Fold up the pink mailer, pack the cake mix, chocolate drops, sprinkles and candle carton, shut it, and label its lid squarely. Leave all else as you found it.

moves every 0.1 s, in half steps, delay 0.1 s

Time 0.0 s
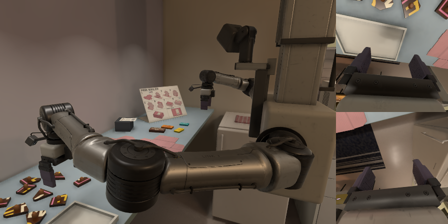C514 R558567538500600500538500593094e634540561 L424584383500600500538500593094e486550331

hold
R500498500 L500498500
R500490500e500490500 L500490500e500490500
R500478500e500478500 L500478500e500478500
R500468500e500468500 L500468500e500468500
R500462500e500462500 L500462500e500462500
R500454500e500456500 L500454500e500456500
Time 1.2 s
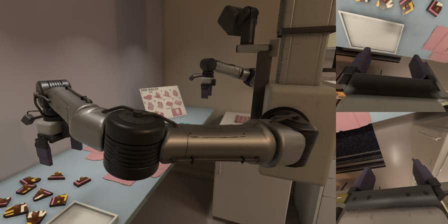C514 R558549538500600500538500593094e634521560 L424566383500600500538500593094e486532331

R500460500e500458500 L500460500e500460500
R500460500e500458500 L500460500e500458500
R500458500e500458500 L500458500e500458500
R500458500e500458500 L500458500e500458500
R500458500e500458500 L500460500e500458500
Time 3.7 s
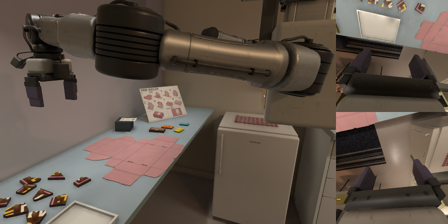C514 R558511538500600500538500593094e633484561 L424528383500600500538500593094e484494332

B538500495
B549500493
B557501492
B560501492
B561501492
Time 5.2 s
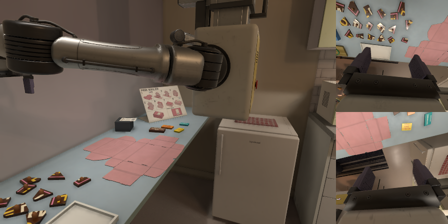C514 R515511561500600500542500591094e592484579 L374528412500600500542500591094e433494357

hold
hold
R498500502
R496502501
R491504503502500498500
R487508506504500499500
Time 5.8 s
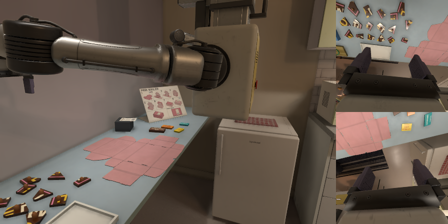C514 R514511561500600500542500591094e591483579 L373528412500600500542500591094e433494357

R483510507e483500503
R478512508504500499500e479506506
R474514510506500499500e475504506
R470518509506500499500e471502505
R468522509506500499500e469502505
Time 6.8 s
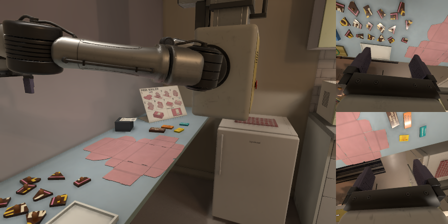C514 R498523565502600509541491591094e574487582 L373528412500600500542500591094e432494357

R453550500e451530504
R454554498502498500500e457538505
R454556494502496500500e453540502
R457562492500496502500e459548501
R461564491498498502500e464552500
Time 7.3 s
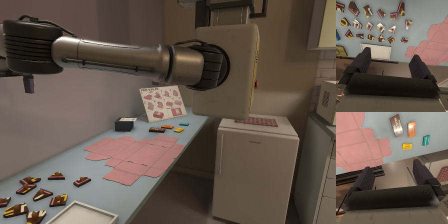C514 R485537565502599512538489592094e561498583 L373528412500600500542500591094e433494357

R463566489e466554498 Le500498500
R466566486496500501500e468556496 Le500496500
R472568485e473560493
R478566486496500501500e477558492
R480564486496500501500e481556491
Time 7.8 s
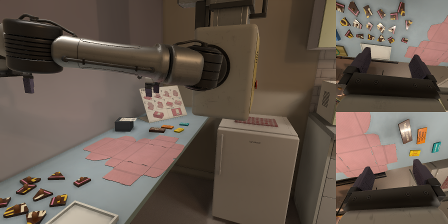C514 R476555561501600508538492592094e553513582 L373528412500600500542500591094e433494357

R484560487496500501500e489552492
R486554485496502501500e492548490
R490550488496502501500e495544491
R494546489496502501500e497538491
R497540491496502499500e499536492
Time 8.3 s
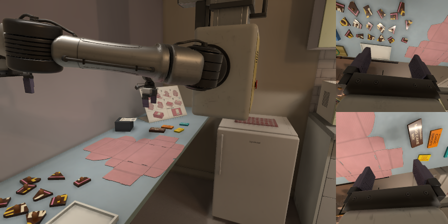C514 R472571558500600504539496592094e551526579 L373528412500600500542500591094e433494357

R497530491496502499500e497530491
R497524493498502500500e499520494
R499516496e501514496
Re500508498
hold
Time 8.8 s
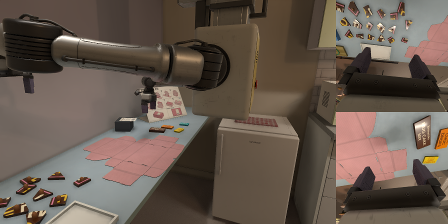C514 R472577556501600502541498591094e550531578 L373528412500600500542500591094e433494357

hold
hold
R502506500500500500460 L518524515500500500460
R502514500500500500460 L537550531500500500460
R502520500500500500460 L550568541500500500460
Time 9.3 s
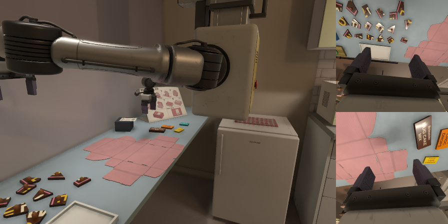C514 R472579556501600502540498591094e550532578 L377533415500600500542500591094e433496356

R500522500 L551570545
R500524500500500500460 L553572548500500500460
R500528500500500500460 L555574548500500500460
R500530500500500500460 L555574546500498500460
R500530500500500500460 L555574546500500500460
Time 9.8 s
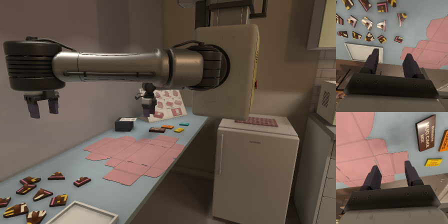C514 R472586556501600502540498591049e550534577 L392553428499600500542501591051e432505357

R500530500500500500460 L555574548500500500460
R500530500500500500460 L553574546500500500460e493526527
R500530500 L553574546500500500467
R500530500 L555572546
R500530500 L555574548
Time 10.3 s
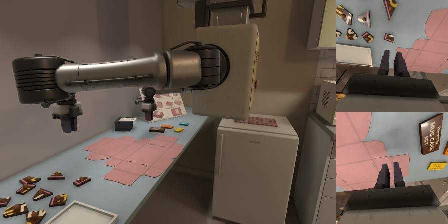C514 R472594556501600502540498591004e550538576 L406573441499600499542501591006e431514364

R500528500 L553574548500498500500
R500528500 L555574548
R502528500 L555574546
R502528500 L555574546e502538549
R500524500 L553572546498500500500
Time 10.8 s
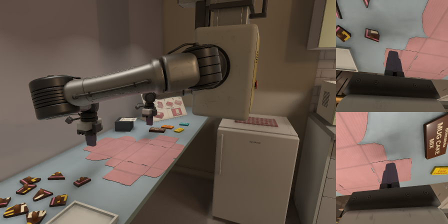C514 R472602556501600502540498591000e550541574 L421593453499600499541501591000e431525376

R498518498 L547564543
R500514500 L540556536
R500510500 L525532521
hold
L498500500
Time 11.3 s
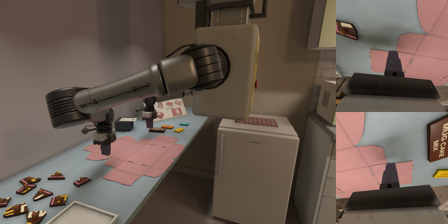C514 R472605556501600502540498591000e550543574 L430605461499600498541502591000e432533384

R500498500
hold
hold
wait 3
R500530500e497508495 L500530500
R498560500e492518488 L498560502
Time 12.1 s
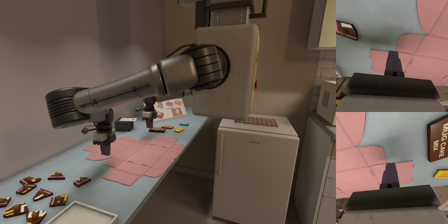C514 R472605556501600502541498591000e550543573 L429605461499600498541502591000e432534385

R497574495498500500500e489528484 L500574500
R495568495e489530482 L498568502
R497552495e491524484 L499552504
R497532493 L503532507
R496516489 L504516511
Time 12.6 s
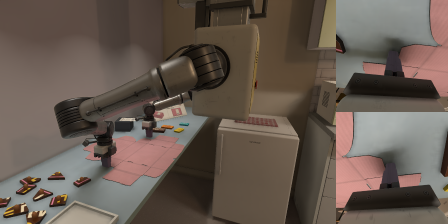C514 R471622555501600501541499591000e547549569 L429622461500600498541502591000e436542389

R494502487 L506504513
R494492489 L505496515
R497482493 L506484511
R497466493 L504466511
R494456487 L506454513
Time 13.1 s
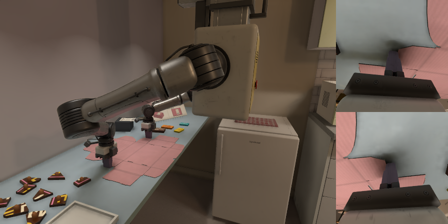C514 R471620554501600502541498591000e546549569 L430621463499600497541503591000e435541390

R489452480 L510452522
R488460476 L510460522e492478513
R498492498 L502492502e496490499
R510528524 L490528476
R516552527 L489552470
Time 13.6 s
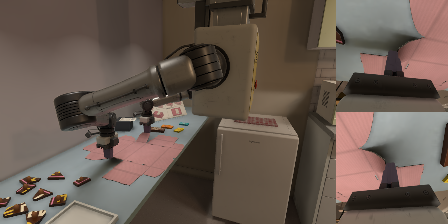C514 R470613552501600501540498591000e546547570 L430614465499600498541502591000e434538389

R508554514 L495554483
R498534498 L502534502
R494508489498500502500 L506508513504500501500
R489476482486500508500 L508476524515500495500
R488452474476502512500e516482515 L513454531526500488500
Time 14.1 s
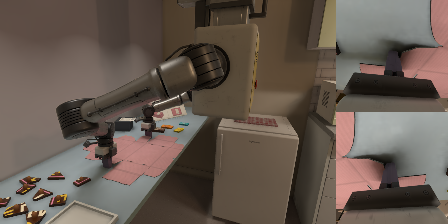C514 R470622553500600499541501591000e547550569 L430622463500600500541500591000e436542388

R481444456471500513500 L519444544529500487500
R475448443476500510500 L526448557524500490500e495488505
R471466434487500506500 L531464566513502494500
R469480434495500503500 L529480564505502497500
R473498436 L528500562
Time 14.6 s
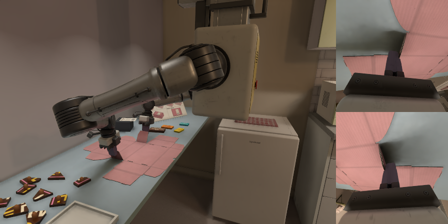C514 R465610540492598481540521589000e545549569 L436610477508598519540480589000e435540392

R476514441 L526514559500500500500
R478530450505500497500 L524530551493500503500
R483538460511500496500 L519538540489500504500
R488540474513500494500 L512540524487500506500
R495538485516500493500 L506538513486500508500
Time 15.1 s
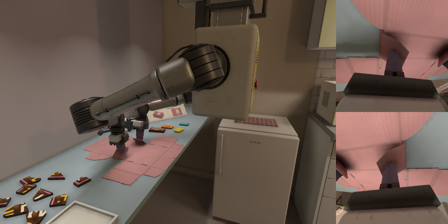C514 R459616527494599486540515590000e535554562 L442616490507599513540485590000e440545408

R497528493511500494500 L503528507489500506500
R498510498507500497500 L502510502493500503500
R498474498 L502476502e491480506
R499440496 L503442505e482462499
R502414498 L502414500
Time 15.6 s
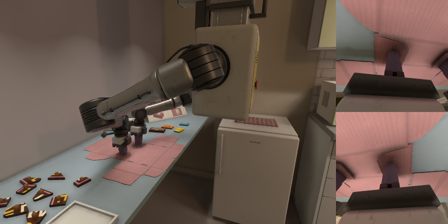C514 R458617525497600493540507591000e533553561 L443617491503600506541493591000e440542412

R511412506 L502412488
R540444529502500498500e534466538 L504442452498500500500
R566478552e563470546 L507478416496500501500
R580498563502500498500 L508500396494500501500
R582506565504500499500 L506504395496500501500
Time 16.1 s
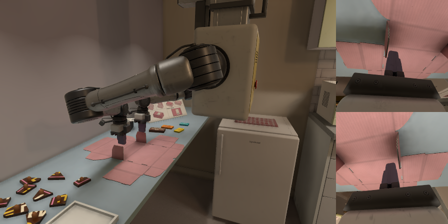C514 R468601533497600495541506591000e545545571 L444602479502600505541495591000e434535396

R578514566505500497500 L502512399496500501500e491494411
R576520566 L503522399e496494416
R574528566502500498500 L501528401496500501500
R572532565504500499500 L501532401496500501500
R572536565505500497500 L501536403496500501500
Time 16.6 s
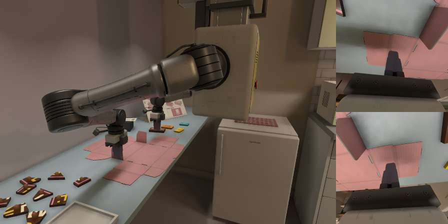C514 R489607550499600498540502591000e566540577 L444607452500600502541499591000e433534373

R572534565 L500536405496500501500
R565530558504500499500 L499530413496500501500
R554526550 L501526425e514494444
R532516528 L499514457e507494469
R510504510 L498504487
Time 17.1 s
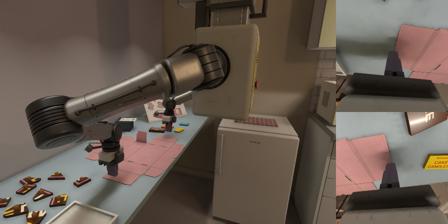C514 R506615565500600501541499591000e579535579 L445615429499600499541502591000e437534356

hold
hold
R500500500 L500500500
hold
R500512502 L500512502
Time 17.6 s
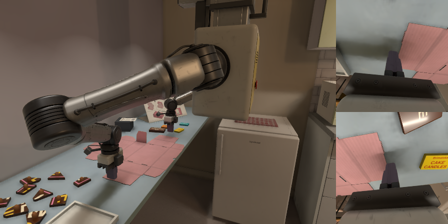C514 R506615566500600501540499591000e579535579 L444615429499600499541501591000e437534356

R499532504 L499532504
R498542502 L501542506
R497534495e485514495 L503534507
R495522491 L503520509
R494510489 L506510513
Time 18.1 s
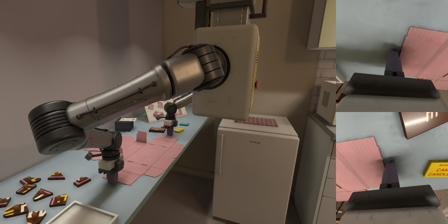C514 R505622566500600501541499591000e576538578 L445623430499600499541502591000e438539359

R494498489502500498500 L506500513498500500500
R496488489504500499500 L506490513498500502500
R497468493509502497500 L505470509491500505500
R492444486515500495500 L507446516484500507500
R484434473522500492500 L511434530478500508500e478474557
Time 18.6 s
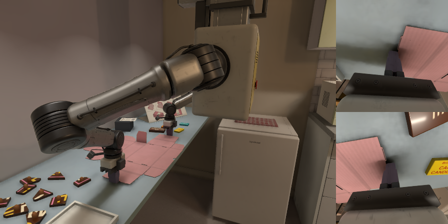C514 R505618564503600507541492591000e575537578 L446619432497600492540508591000e436537363

R479436458524500490500 L517434544476502510500e476474579
R485464469511500496500 L513462531489502506500
R500510500489500506500 L500508498511500496500
R516538525474500510500 L489536468524500488500
R521536532470498511500 L487534461529502487500
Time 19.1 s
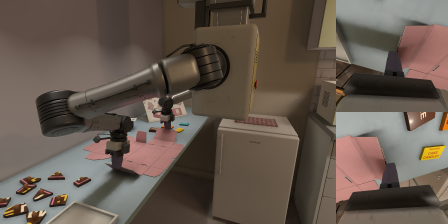C514 R503610561506599514541485590000e574537579 L447611435494599486540516590000e435535366

R529512519478500510500 L504510464522500490500
R548484492 L540486470511500496500
R564476460498500502500 L574478481
R572486437 L595486488e504512501
R564498422 L601500503e502526525
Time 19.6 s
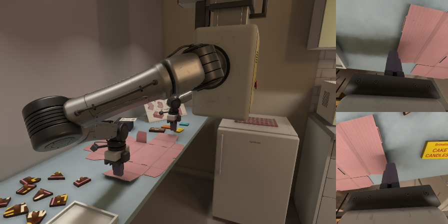C514 R515610558501600501541498591000e587530579 L457610428499600498541502591000e438536355

R548510411 L597510525
R524520411 L581520545
R496530420 L557530557
R484526442e463542491 L532526550
R491512472 L514512527
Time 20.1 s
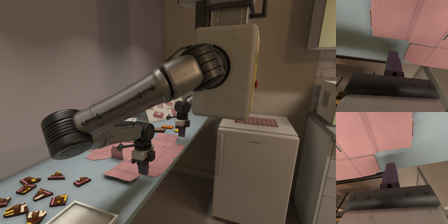C514 R522615536501600501541499591000e584538577 L478615437499600498541502591000e439548371

hold
R500500500 L500500498
hold
hold
R498518498 L500518500
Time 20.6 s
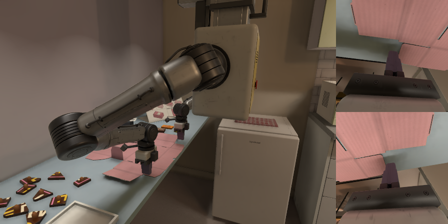C514 R521616534501600501541498591000e583539577 L478616439499600498541502591000e440548372

R497534493 L498534502
R500536490 L499536504e505512509
R497526491 L503526507
R495514491 L504514511
R494504487 L506504511
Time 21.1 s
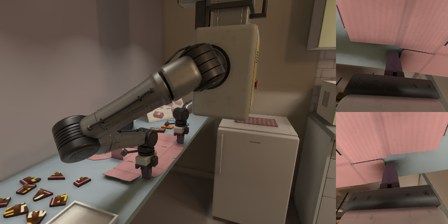C514 R521623533501600501541498591000e581543576 L478623440499600498541502591000e441551374

R496494489 L508496514
R499482496 L505484509
R497466493 L504468511
R494456487 L506456513
R489452480 L508452522
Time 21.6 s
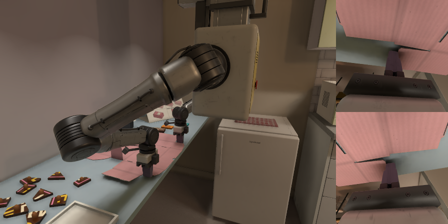C514 R520618531501600502541498591000e580542576 L480618442499600497541503591000e440550375

R490460476 L508460522
R500494498 L500492502e496492499
R512530524 L488528476e503498472
R514552527 L489550472e509512469
R508554514 L495554485e511518484
